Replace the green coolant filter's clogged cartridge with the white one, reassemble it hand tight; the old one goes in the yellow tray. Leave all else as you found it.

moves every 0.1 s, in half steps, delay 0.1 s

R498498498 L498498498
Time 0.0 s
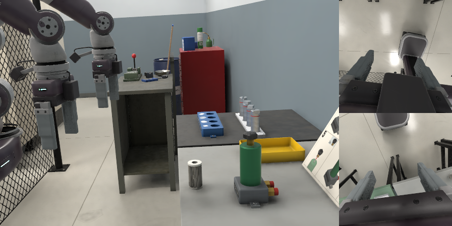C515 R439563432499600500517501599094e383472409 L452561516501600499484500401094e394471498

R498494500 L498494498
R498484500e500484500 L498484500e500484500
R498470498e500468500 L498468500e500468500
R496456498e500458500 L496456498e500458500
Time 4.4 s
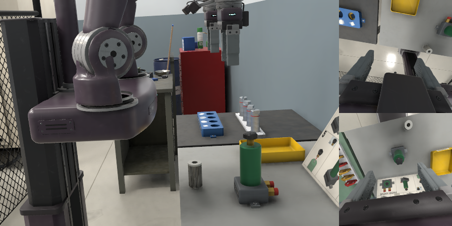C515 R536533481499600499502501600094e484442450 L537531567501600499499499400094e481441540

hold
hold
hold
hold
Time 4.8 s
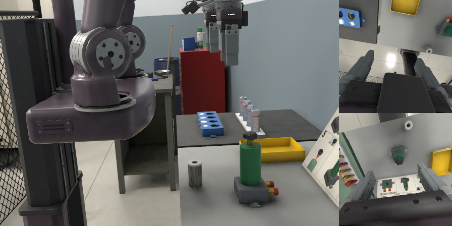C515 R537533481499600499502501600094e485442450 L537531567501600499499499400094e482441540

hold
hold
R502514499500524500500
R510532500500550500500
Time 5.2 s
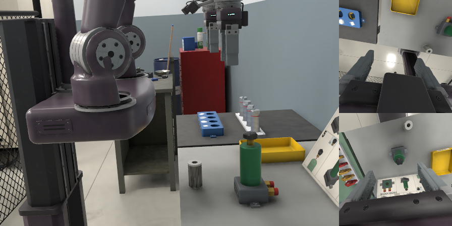C515 R536533481499600499504501600094e485442450 L537531567501600500499500400094e482441540

R516546502500570498500
R518552500500584498500
R518556500502590499500
R518558500502590499500
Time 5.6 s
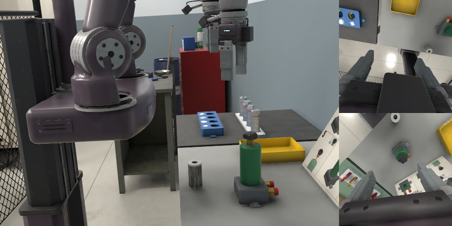C515 R540543482499600499556501583094e491445454 L537531567501600499499500400094e481441540

R516558500500590498500
R516556500500590498468
R518556500500590498500
R518556500500590498500
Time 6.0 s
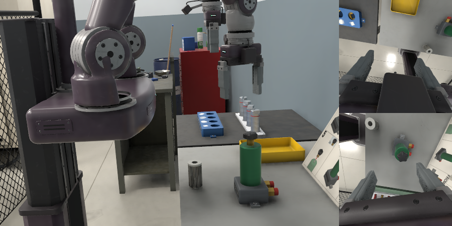C515 R544556482499600499596501529073e500450458 L537531567501600500499500400094e481441540

R516556500500590498500
R516554500500588498500
R515546499502574499500
R511536498502558499500
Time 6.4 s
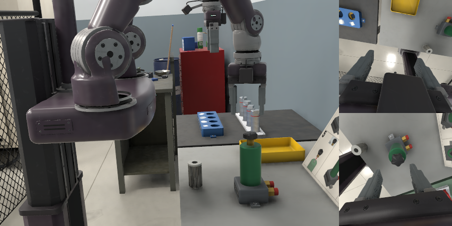C515 R549569483499600499594500465062e508457462 L537531567501600500499500400094e481441540

R504520499500532498500
hold
hold
R497498497500500500500
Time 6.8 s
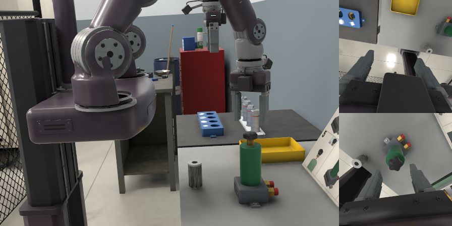C515 R550572483500600500585500447062e511460463 L537531567501600499499499400094e481441540

hold
R499500498
R500514498500502500500
R500530498500506500500
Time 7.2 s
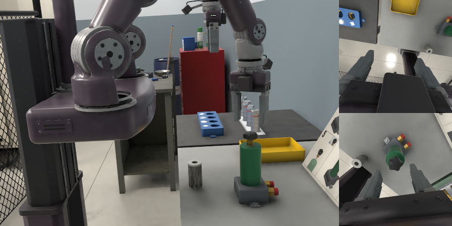C515 R550573483500600499584500446062e511461463 L537531567501600499499499400094e482441540

R500548498502508499500
R499556498502508499500
R499548498500506498500
R498534500500504498500
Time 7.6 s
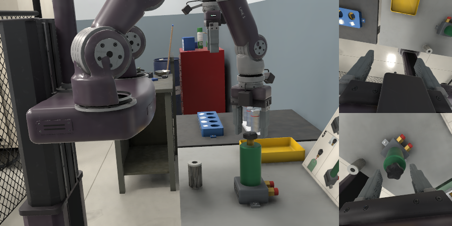C515 R550584483499600500581500442062e516466465 L537531567501600499499500400094e481441540

R498516500
hold
hold
R497498497500500500464
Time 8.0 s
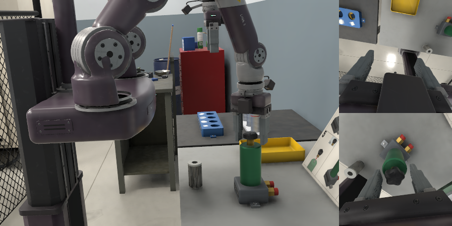C515 R550587483500600500581500441062e518470466 L537531567501600499499499400094e481441540

hold
hold
hold
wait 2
R500498498500470500500
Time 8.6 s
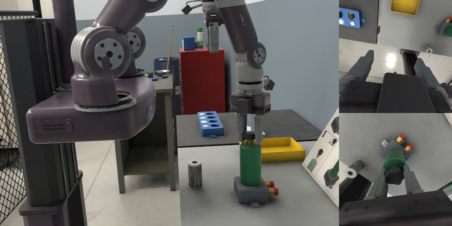C515 R550587483500600500581500441036e518470466 L537531567501600499499499400094e482441540

R500498498500438500500
R500498500500410500500
R500498500500392500500
R498498500500386500500
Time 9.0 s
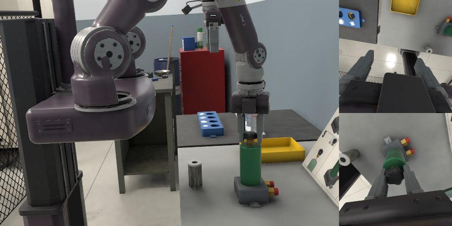C515 R550587483500600500597500477036e518470466 L537531567501600499499500400094e482441540

R498498500500384500500
R496498499500384498500
R496498499500384498500
R496498499499384498500
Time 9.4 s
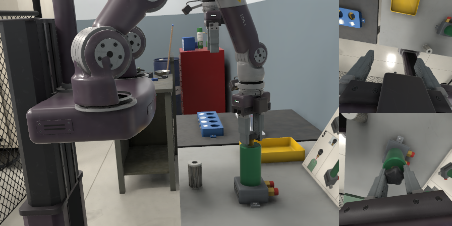C515 R550587483499600500580500559036e518470466 L537531567500600499499499400094e481441540

R494498499499384498500
R494498499500384498500
R495498497500382498500
R495498497500384498500
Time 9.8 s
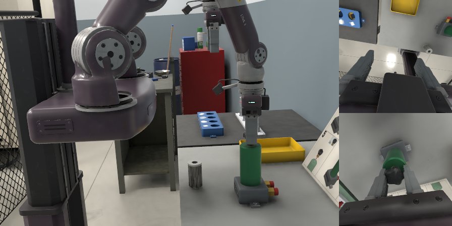C515 R550587484499600500507500600036e518470466 L537531567500600499499499400094e481441540

R493498494500384498500
R493498494500384498500
R493498494500384498500
R496498493499384498500
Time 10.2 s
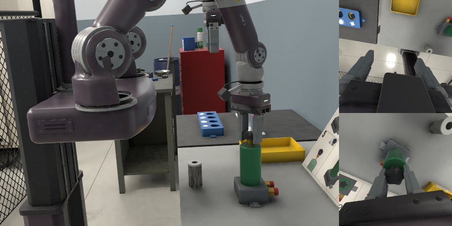C515 R550587484499600500428500569036e518470466 L537531567500600499499499400094e481441540

R496498493499384498500
R496498493499384498500
R498498491499384498500e506496501 Le502502500
R498498491500384498500
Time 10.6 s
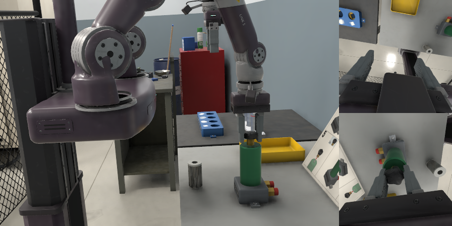C515 R550587484499600500401499489036e518470466 L537531567501600499499499400094e481441540

R500498492500384498500
R500498492500384498500
R500498492500384498500
R501498494500384498500
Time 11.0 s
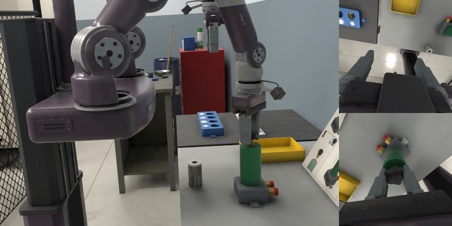C515 R550587483499600500444499417036e518469466 L537531567501600499499499400094e481441540

R501498494500390498500
R501498494500418498500
R501498496500452498500
R501498496500478498500
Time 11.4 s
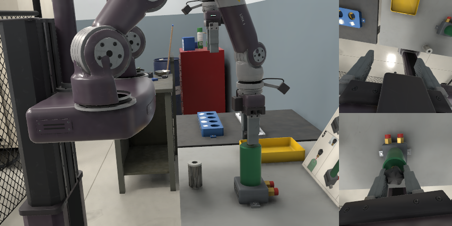C515 R550587483499600500517500401036e518469466 L537531567501600499499499400094e481441540

hold
hold
R501498496500502498518
hold
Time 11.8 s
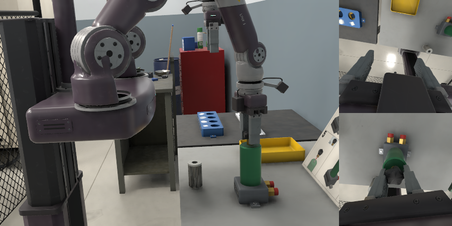C515 R550587483499600500527500404036e518469466 L537531567501600499499499400094e481441540

hold
hold
R496498499500506498500
R496498499500536498500
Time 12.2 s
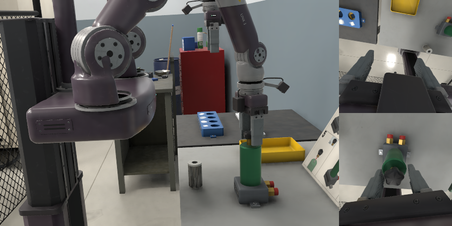C515 R550587483500600500526500404054e518469466 L537531567500600499499500400094e481441540

R498500500502570500500
R499500498502596500500
R499498498500612500500
R496498499500618500500
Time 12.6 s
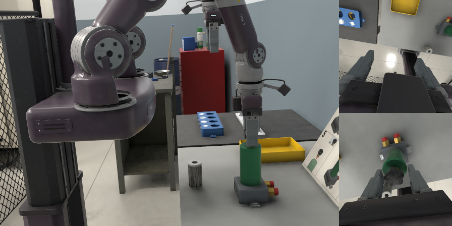C515 R550587483500600500481500402054e518469466 L537531567501600499499499400094e481441540

R496498499502620500500
R496498499502620500500
R498498500500620500500
R498498500500620502500
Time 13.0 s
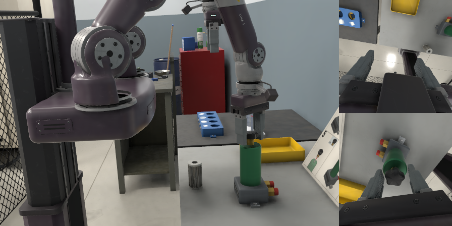C515 R550587483500600500412500453054e518469466 L537531567501600499499499400094e481441540

R498498500502618500500
R498500500502618500500
R498500500500618500500
R499498498500620500500
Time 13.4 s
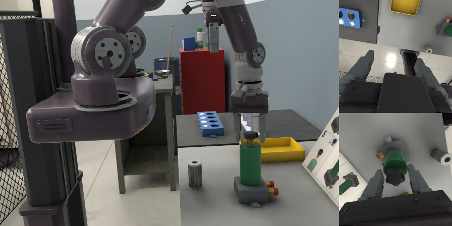C515 R550587483500600500408500540054e518469466 L537531567501600499499499400094e481441540

R499498498502620500500
R499498498502620500500
R498498500502620500500
R500498500502620500500
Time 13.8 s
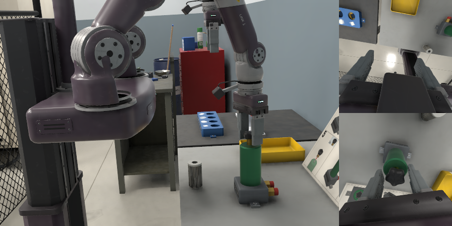C515 R550587483500600500474500597054e518470466 L537531567501600499499499400094e481441540

R500498498500618500500
R499498498500618500500
R497498497502618500500
R499498498502620500500
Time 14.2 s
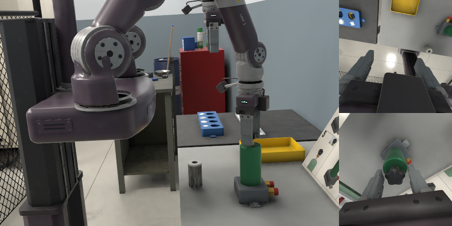C515 R550587483500600500560500580054e518470466 L537531567501600499499499400094e481441540

R499498496502616500500
R499500498500594500500
R499498498500566500472
R499498498500534500500
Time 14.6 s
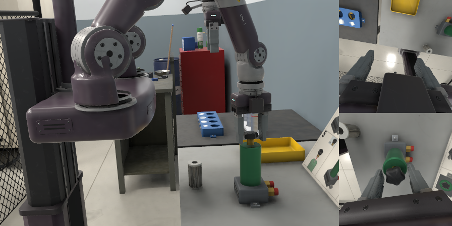C515 R550587483500600500599500511054e518470466 L537531567501600499499499400094e481441540

hold
hold
R498498500500494498500
R498498500500464498500e505496503 Le500502500
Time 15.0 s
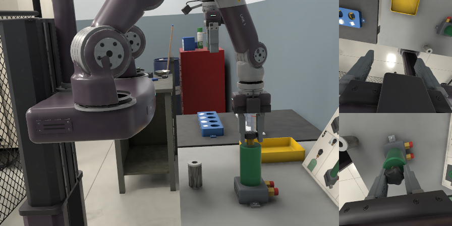C515 R550587483499600500600501496036e518470466 L537531567501600499499499400094e481441540

R498498500500430498500
R498498500500404498500
R498498500500388498500
R496498499500382498500
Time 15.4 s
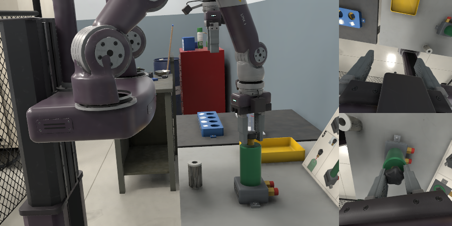C515 R550587483499600500591501541036e518469466 L537531567500600499499499400094e481442540

R496498499500380498500
R494498499500380498500
R494498499500382498500
R495498497500380498500
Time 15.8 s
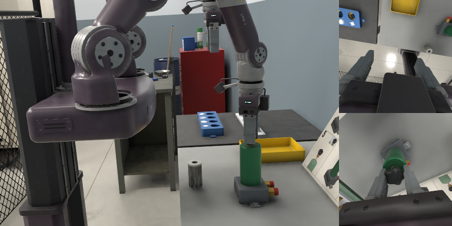C515 R550587483499600500525500597036e518469467 L537531567500600499499499400094e481442540

R495498497500380498500
R495498497500382498500
R495498495500382498500
R495498495500380498500
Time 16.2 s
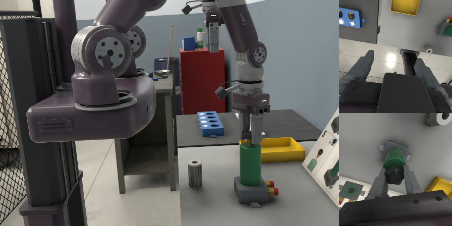C515 R550586484499600500440500580036e518469467 L537531567501600499499499400094e481442540

R496498493500380498500
R496498493500380498500
R498498493500382498500
R498498493500382498500
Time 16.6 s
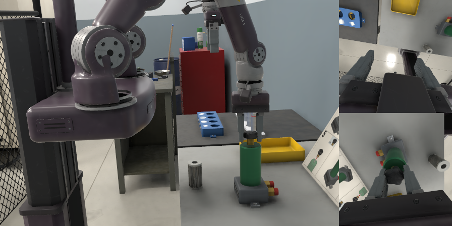C515 R550586484499600500400499503036e518469466 L537531567501600499499499400094e481442540

R499498494500380498500
R499498494500380498500
R499498494500380498500
R501498494500382498500
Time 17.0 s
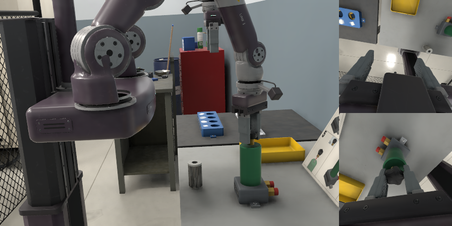C515 R550586483499600500435499424036e518469466 L537531567501600499499499400094e481442540

R501498494500386498500
R501498494500406498500
R501498496500434498500
R501498496500464498500
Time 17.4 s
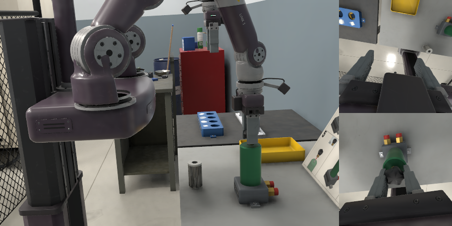C515 R550586483499600500511500401036e518469466 L537531567501600499499499400094e481442540

hold
hold
R501498496500502498518
hold
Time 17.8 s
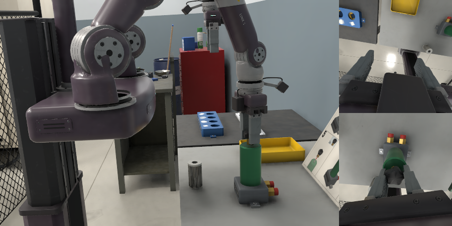C515 R550586483499600500527500404036e518469466 L537531567501600499499499400094e481442540

hold
hold
R498498500500506498500
R496498499500536500500
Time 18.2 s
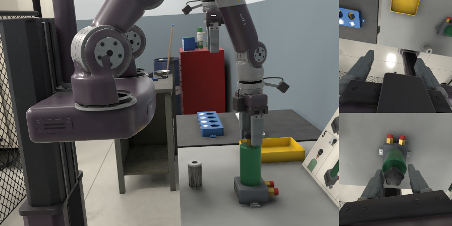C515 R550586483500600500526500404054e518469466 L537531567500600499499500400094e481442540

R496498499500570500500
R498498500502598500500
R499498498502612500500
R497498497500618500500
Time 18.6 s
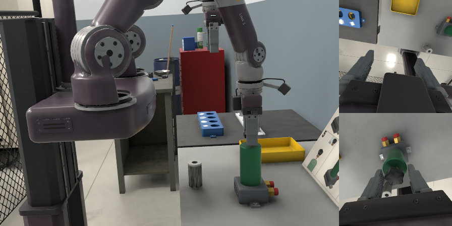C515 R550586483500600500480500402054e518469466 L537531567501600499499499400094e481442540

R496500499500620500500
R496500499500620500500
R496498499500620500500
R498498500500620500500
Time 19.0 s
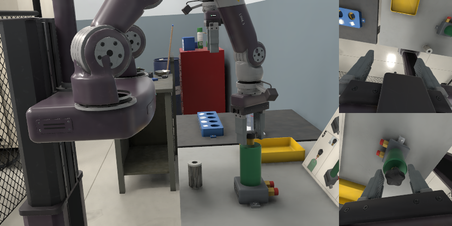C515 R550586483500600500411500454054e517469466 L537531567501600499499499400094e481442540

R498498500502618500500
R498498500502618500500
R498498500502618500500
R498500500500620500500
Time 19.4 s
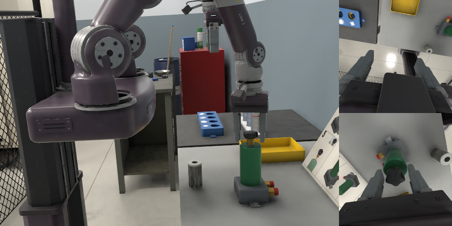C515 R550586483500600500409500541054e517469466 L537531567501600499499499400094e481442540

R500498498500620500500
R500498498502620500500
R499498498502618500500
R499498498502618500500
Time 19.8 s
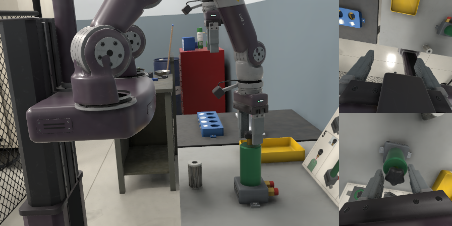C515 R550586483500600500475500597054e517470466 L537531567501600499499499400094e481442540

R498498500502620500500
R499500498502620500500
R499500498500618500500
R499498498500618500500
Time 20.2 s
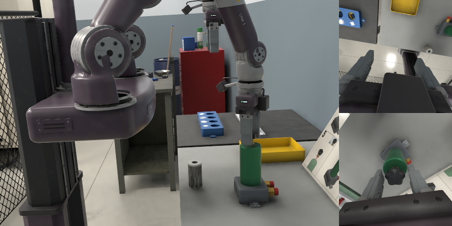C515 R550586483500600500560500580054e517470466 L537531567501600499499499400094e481442540

R499498498502614500500
R499498498502596500500
R499498498500568500472
R499498498500536500500
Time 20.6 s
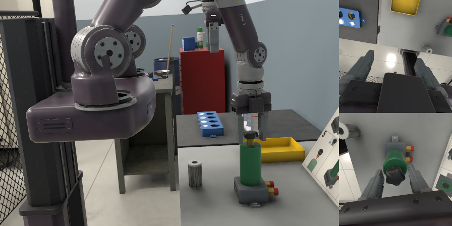C515 R550586483500600500599500511054e517470466 L537531567501600499499499400094e481442540

hold
hold
R499498498500492498500
R498498500500462498500
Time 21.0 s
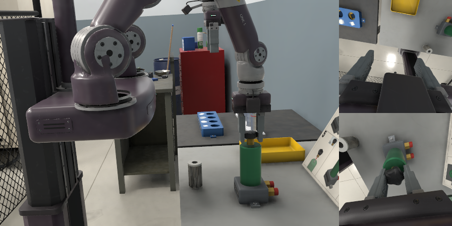C515 R550586483499600500600501495037e517470466 L537531567501600499499499400094e481442540

R498498500500428500500
R498498500500404498500
R498498500500388498500
R498498500500382498500
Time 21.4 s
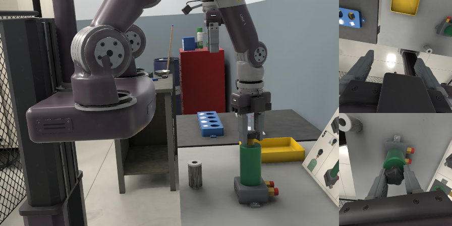C515 R550586483499600500591500540037e517470466 L537531567501600499499500400094e481442540

R496498499500380498500
R496498499500380498500
R496498499500380498500
R495498497500380498500
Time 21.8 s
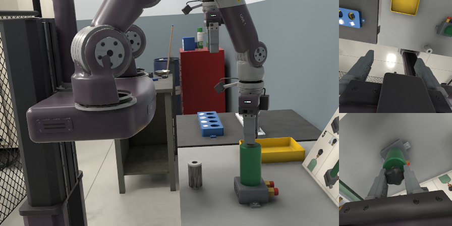C515 R550586483499600500526500597036e517470466 L537531567501600499499499400094e481442540

R495498497500382498500
R495498497499382498500
R495498495500380498500e505494503 Le502502500
R495498495500380498500
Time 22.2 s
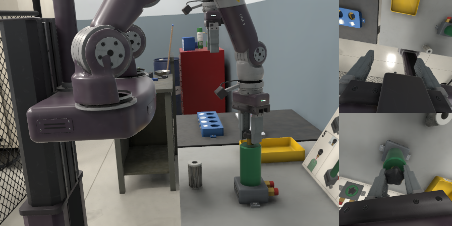C515 R550586484499600500441500581036e517470466 L537531567501600499499499400094e481442540

R497498495500380498500
R497498495500380498500
R498498493500380498500
R498498493500382498500
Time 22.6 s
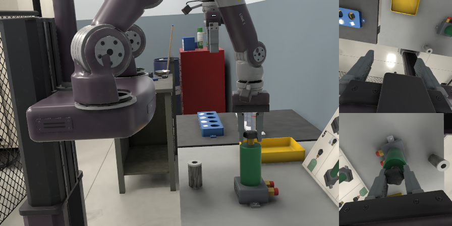C515 R550586484499600500400499504036e518469466 L537531567501600499499499400094e481442540

R499498494500380498500
R499498494500380498500
R499498494500382498500
R501498494500382498500
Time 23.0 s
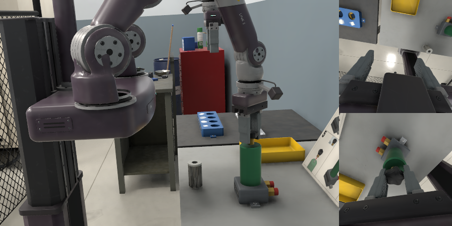C515 R550586483499600500435499424036e518469466 L537531567501600499499499400094e481442540

R501498496500384498500
R501498496500406498500
R501498496500434498500
R501498496500464498500
